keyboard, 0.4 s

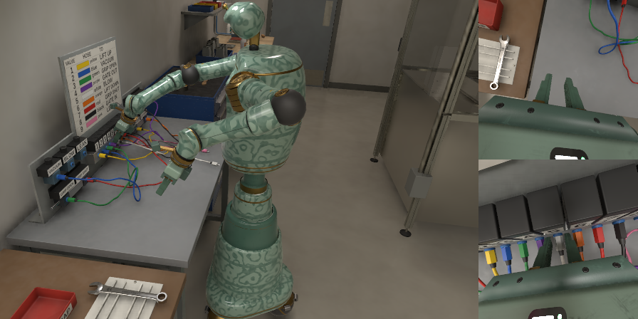R -522 719 1477, -50 86 7, 13 -1 99, 26. L -211 624 950, -49 87 7, 14 0 99, 26. Base. Camera 827, 2 47 88, 100 -5 0

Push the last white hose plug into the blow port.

-
